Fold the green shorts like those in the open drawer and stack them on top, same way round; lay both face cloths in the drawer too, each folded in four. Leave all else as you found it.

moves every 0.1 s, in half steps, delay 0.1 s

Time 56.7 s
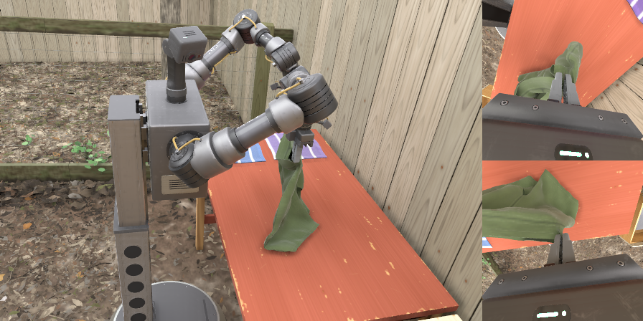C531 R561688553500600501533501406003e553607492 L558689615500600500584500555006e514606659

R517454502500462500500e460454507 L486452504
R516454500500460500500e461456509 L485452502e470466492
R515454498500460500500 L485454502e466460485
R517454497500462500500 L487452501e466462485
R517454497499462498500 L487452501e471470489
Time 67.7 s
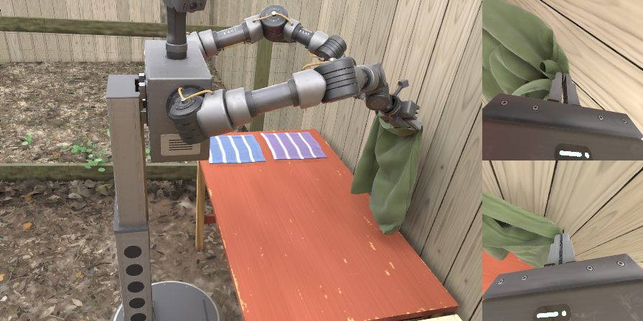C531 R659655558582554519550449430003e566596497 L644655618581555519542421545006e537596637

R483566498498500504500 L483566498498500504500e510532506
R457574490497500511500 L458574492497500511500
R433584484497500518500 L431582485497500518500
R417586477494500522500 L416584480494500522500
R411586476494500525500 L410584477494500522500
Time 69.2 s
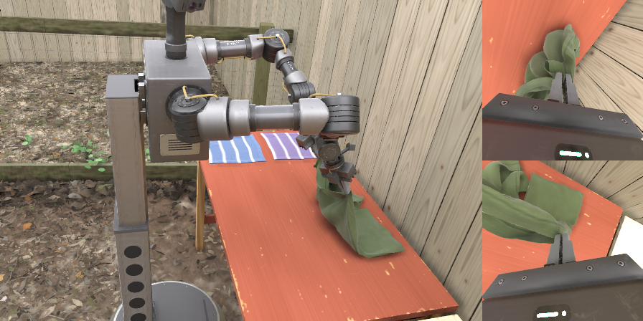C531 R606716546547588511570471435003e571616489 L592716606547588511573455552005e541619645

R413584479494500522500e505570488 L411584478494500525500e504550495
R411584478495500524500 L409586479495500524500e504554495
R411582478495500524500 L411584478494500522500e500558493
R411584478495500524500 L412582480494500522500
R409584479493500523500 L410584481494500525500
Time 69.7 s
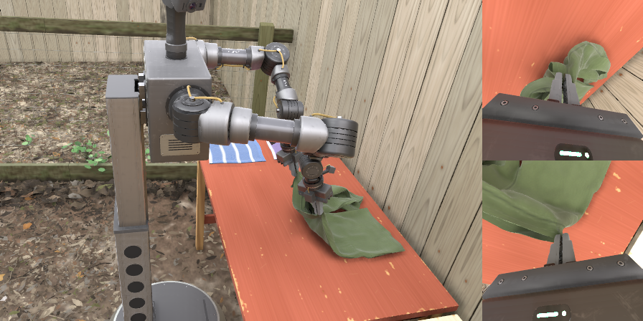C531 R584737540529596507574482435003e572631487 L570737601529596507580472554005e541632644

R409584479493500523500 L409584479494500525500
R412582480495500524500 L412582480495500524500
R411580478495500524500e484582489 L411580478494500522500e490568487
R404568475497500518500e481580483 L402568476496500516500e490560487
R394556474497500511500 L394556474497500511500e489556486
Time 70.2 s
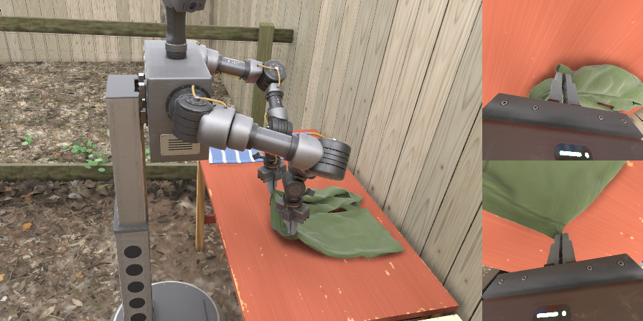C531 R562757535510600502577494436003e570648488 L548758596509600502583491554005e540649643

R390548474498500508500 L389546473498500508500e486558485
R390544474498500508500 L389544477498500508500e478570490
R391544476499500510500e472570488 L391544476499500510500e471580494
R396542478498500508500e467576483 L398542477499500510500e471576489
R433528484499500505500 L432528482e481548491
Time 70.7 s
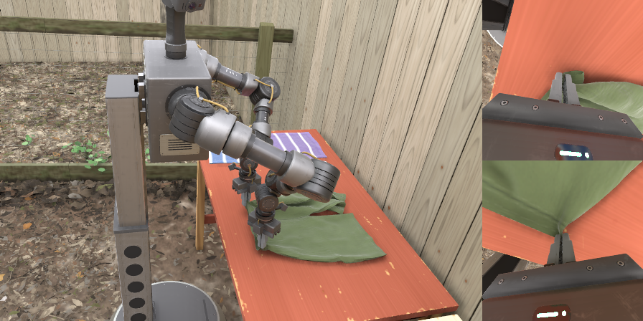C531 R536769529502600500577499436003e565664486 L521770590502600501584498555005e535665640

R472512491 Le492518495
L496502500
L502502503498500501500
L501500502
hold
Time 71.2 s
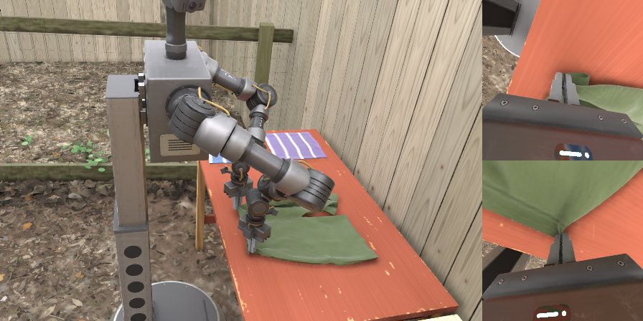C531 R530772528501600500577500436003e562671484 L515772588500600500584500555005e532671639

hold
hold
hold
L501506502500500500540
L501510502
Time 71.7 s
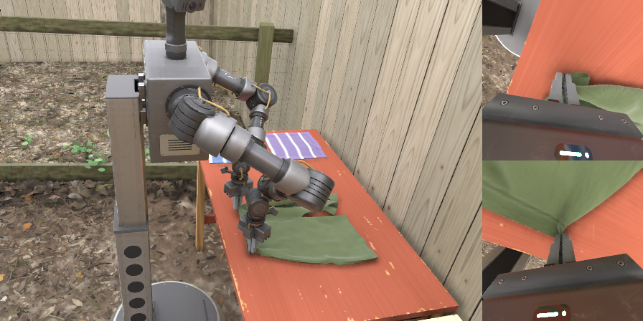C531 R530772528501600500577500436003e562671484 L515772588500600500584500555005e532671639

L498508501
hold
L500498500
L500492500500500500509
L501472502
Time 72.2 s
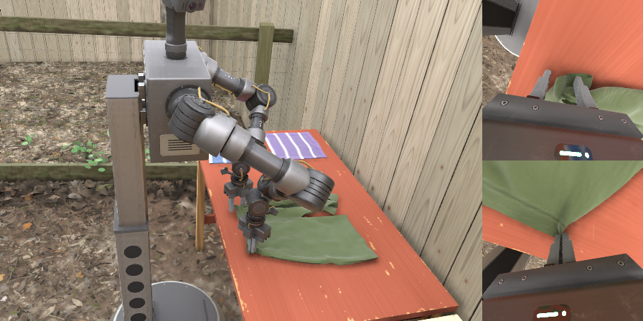C531 R530772528501600500577499436003e562671484 L515773588500600500584500555050e532672639

L500450504e518462499
L501436506
L503432505500500500510
L514426508500502500500
L525416511500504500500
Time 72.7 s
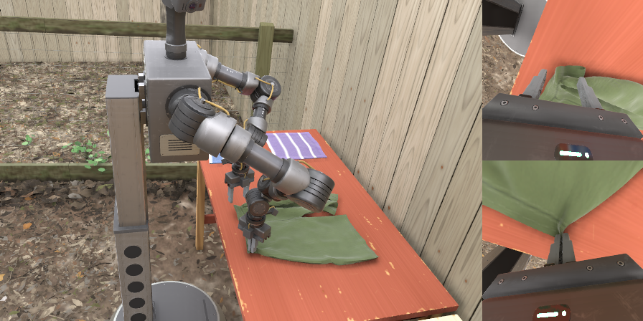C531 R530772528501600500577499436003e562671484 L516760589500600499584500555060e536664640

L533410513501504502500
L533410513501504502500
L533408513502506499500e515410514
L533408513500506500500e509408516
L533410513500506500500
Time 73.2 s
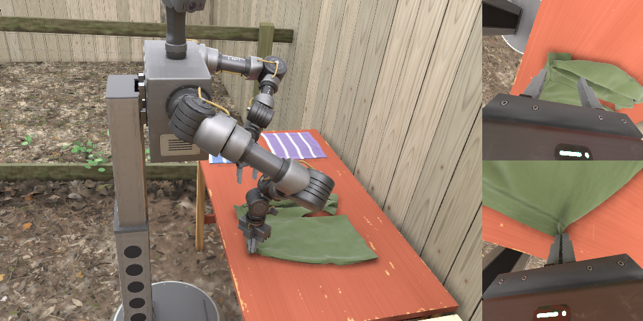C531 R530772528501600500577499436003e562671484 L524738592501600500586500551060e540645644

L533410513
L533410513500504500500
L533416513500504500500
L521444508501504502500
hold
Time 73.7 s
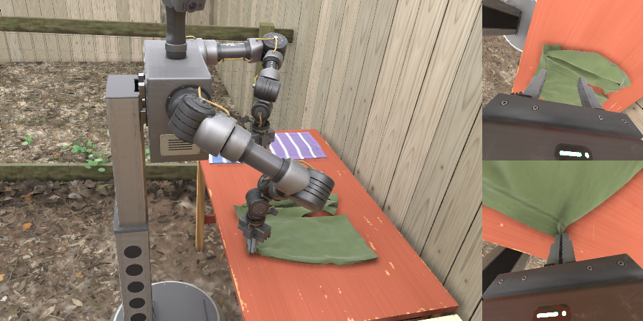C531 R530772528501600500577499436003e562671484 L532716596500600499588500548060e540624650

L500498500
hold
hold
hold
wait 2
L500502500
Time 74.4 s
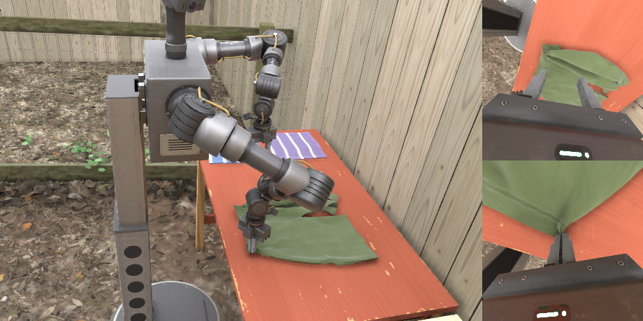C531 R530772528501600500577499436003e562671484 L532715596500600500588500547060e539621651

hold
hold
hold
L491532501500502500500
L485566502500504500500
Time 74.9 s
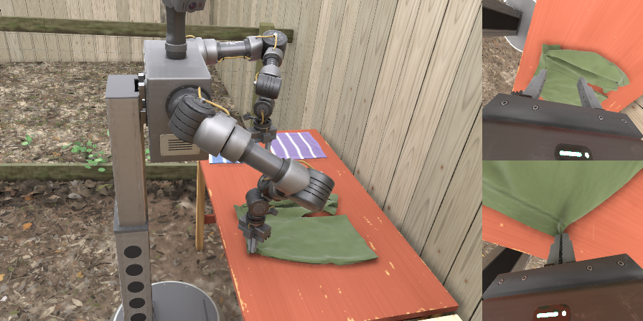C531 R530772528501600500577499436003e562671484 L532715596500600500588500547060e539622651

L480590502500506500500e504572491
L485590502499506498500
L482588501
L481586500499504498500
L481586500500506500500
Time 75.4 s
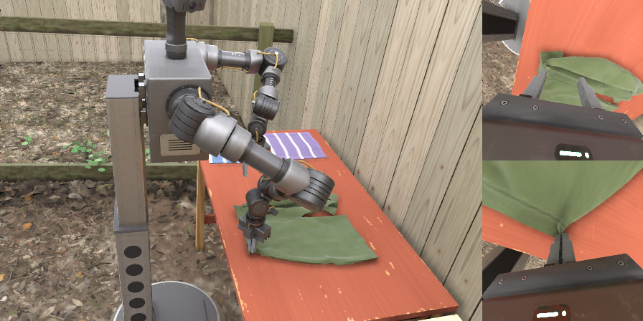C531 R530772528501600500577499436003e562671484 L528737596500600500590500544060e540638649

L482588501502506499500
L482588501502506499500
L482582501499504498500
L488552503e488538500
L494520501e496512500
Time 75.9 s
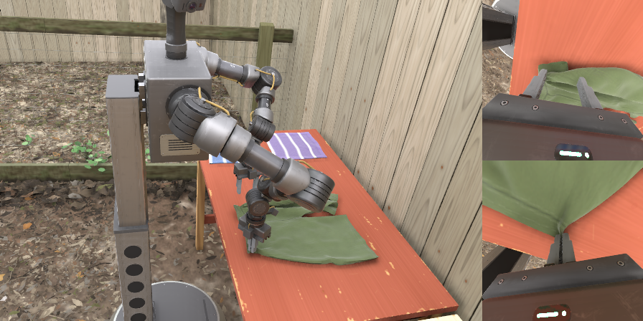C531 R530772528501600500577500436003e562671484 L523758596500600500592500540060e536657648

hold
hold
L500500500
L501504502495506499490
L503508505485516497500
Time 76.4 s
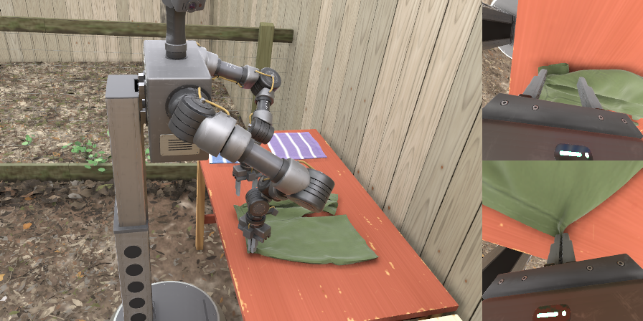C531 R530772528501600500577499436003e562671484 L523759596501600499592500539060e536658648

L505512509476522495500
L506514510472524496500
L505514509472524496500
L507512508471526494500
L506512506471526494500
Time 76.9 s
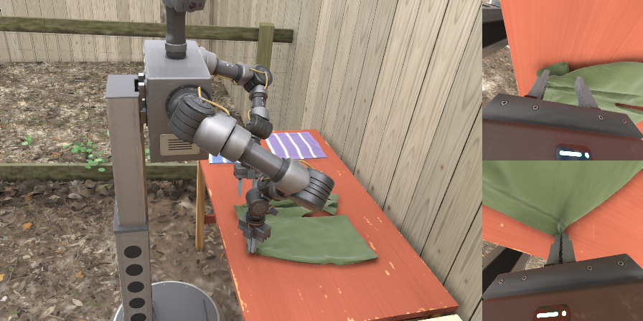C531 R530772528501600500577499436003e562671484 L524762598502598479598503521050e528661664

L506512506471524494500
L504512507472524496500
L503512510471526494500
L502516503476520495500
L500526493487510498500e489518502
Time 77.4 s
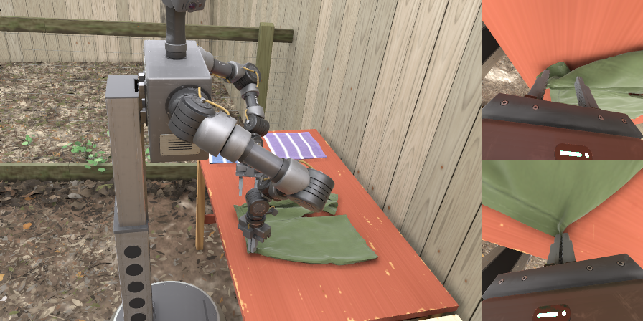C531 R530772528501600500577499436003e562671484 L526765600499590456600500499050e517665679

L500532481e505522481
L498536478e506526475
L498536478e502530476
L500538481e501528474
L498530485
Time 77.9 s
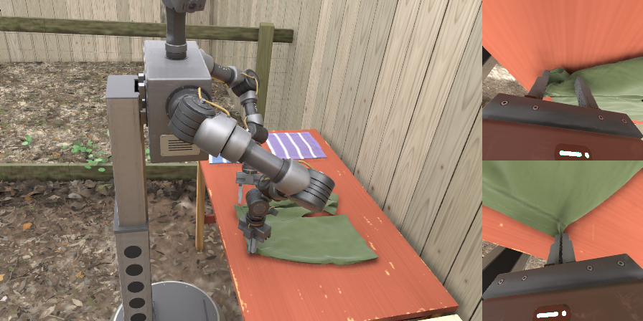C531 R530772528501600500577500436003e562671484 L526773596498589453600500497050e516671676

hold
L498504497
R500500500
hold
hold
L501486509496500500500
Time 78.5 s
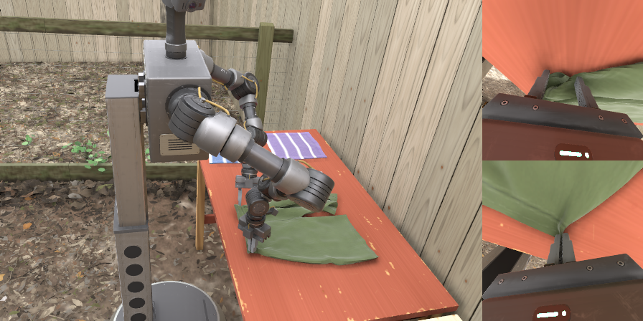C531 R530772528501600500577499436003e562671484 L526776594499588453600500497050e516673674

L500474519491498501490
L498478524485494502500
L492494526482492501500
L487504526479490501500
L487506526481490500500
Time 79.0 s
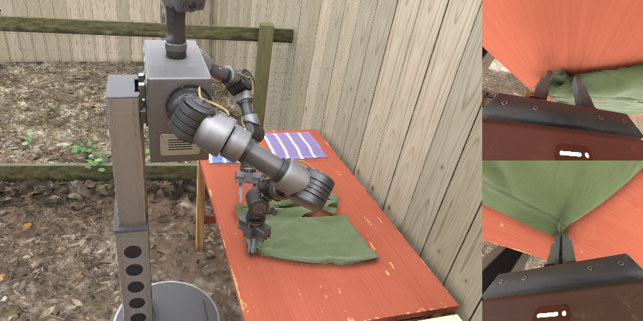C531 R530772528501600500577499436003e562671484 L525773599501583445600500501040e511672681

L488512519486494499500
L491518512
L494514506498500501497
L498506504
hold
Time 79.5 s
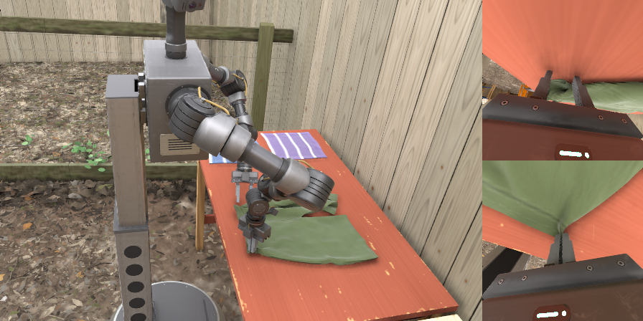C531 R530772528501600500577499436003e562671484 L523776603503578438600500505038e503675686

hold
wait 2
L501500490502498499500
L503500482
L504500475
L505500476
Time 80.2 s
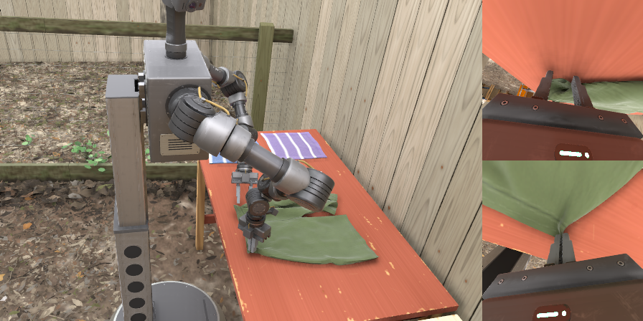C531 R530772528501600500577499436003e562671484 L523776601503579439600500506037e504676685

L503500477499500498500
L502500480e511504487
L501500486
hold
hold
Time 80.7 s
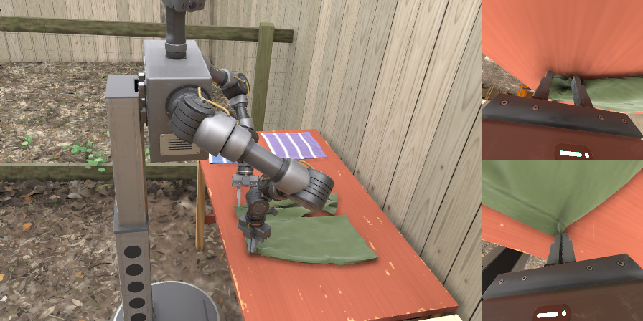C531 R530772528501600500577499436003e562671484 L524776596504579438600499506037e506677682

hold
L501502502500498500487
L501502502501498502463
hold
hold
hold
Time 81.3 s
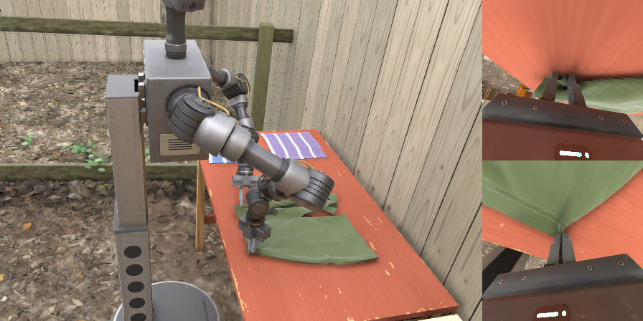C531 R530772528501600500577499436003e562671484 L524776596504579439600500507013e506677682

hold
hold
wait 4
L492496510510498501500
L484490521520496502500
L481486527527492503500
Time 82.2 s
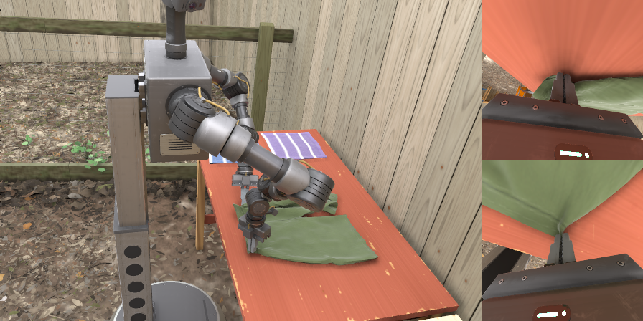C531 R530772528501600500577499436003e562671484 L523775597504581442600500507002e506677682

L481486527527492503500
L479488524527492503500
L479488524525494504500
L487492517517496502500
L495496508
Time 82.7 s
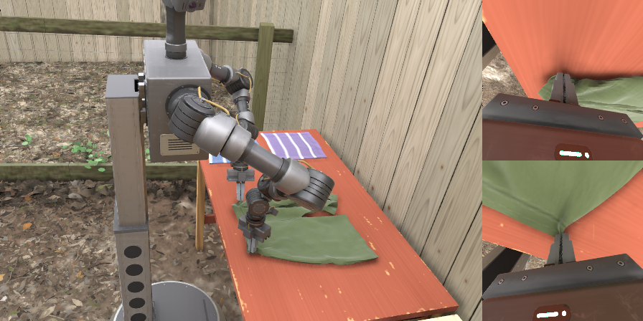C531 R530772528501600500577499436003e562671484 L518772603505592461599500514002e509672682

hold
hold
hold
R500492500 L491492505514494504500
R500486500 L483486510527486507500e547484461
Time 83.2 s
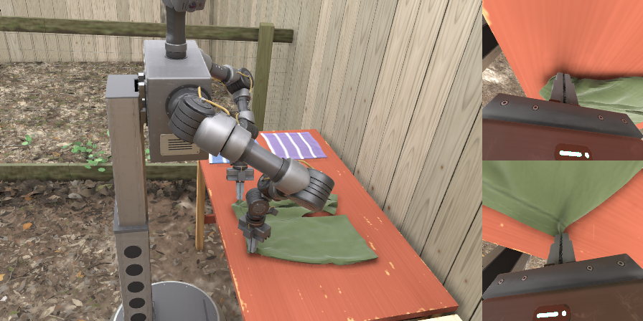C531 R530772528501600500577499436003e562671484 L518772604505593463599500514002e510671682

R500480500 L479480512536482509500
R501480497 L478480513538482510500
R502480499501500502500 L477480516538484510500
R500482500 L479480515537484508500
L486486511525490504500
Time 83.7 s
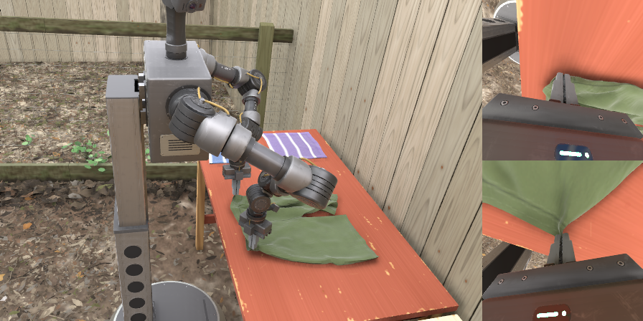C531 R530767528500600500577500436003e563668484 L513767607501600492596501528002e523668669

hold
R498498501 L498500504503498501500
R499498503
hold
hold
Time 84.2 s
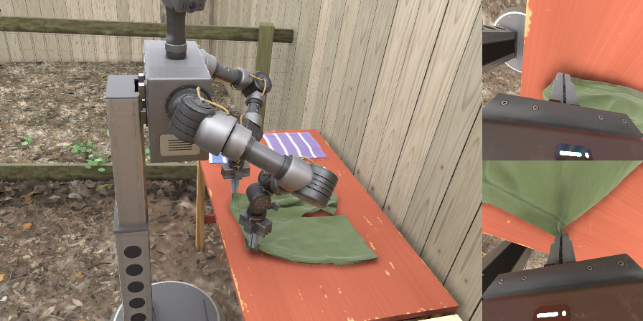C531 R530766528500600500577500436003e564667484 L511766609500600500595500532002e528667661

hold
hold
R512464505500496500500 L512464505
R527426510500494500500 L525428511500498500500
R538404513498494501500 L535404516501496502500e527410514
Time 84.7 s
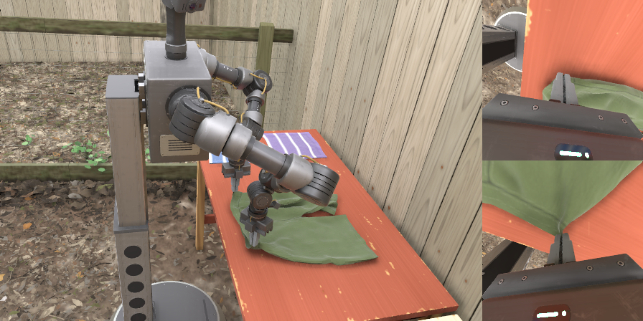C531 R531762528500600501578500437003e564666484 L513762609501600500595500532002e528666661

R537404511498494501500 L535404516501494502500e524406516
R537406511498492501500 L535404516e517406513
R537406511500492500500 L534404515500496500500
R535406512500494500500 L532406516500496500500
R535404512500494500500 L534404515500496500500
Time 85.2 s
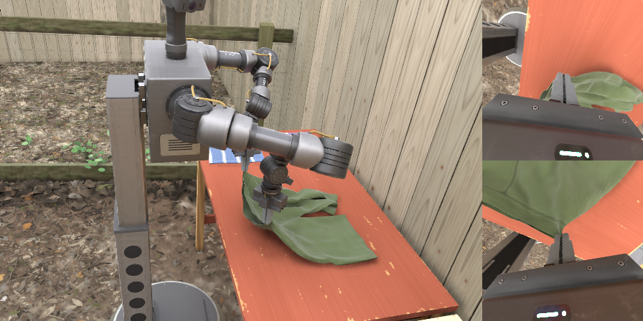C531 R541739531500600500581500442003e570645486 L522738613500600500594500535002e533643665

R535404512498492501500e506408499 L534406515501496502500
R535404512498492501500e501406497 L534406515501494502500
R535404512500494500500e496406493 L534406515
R538404513500494500500e490400492 L535404516500496500500
R545406513500494496500e485396495 L542404517501496495500
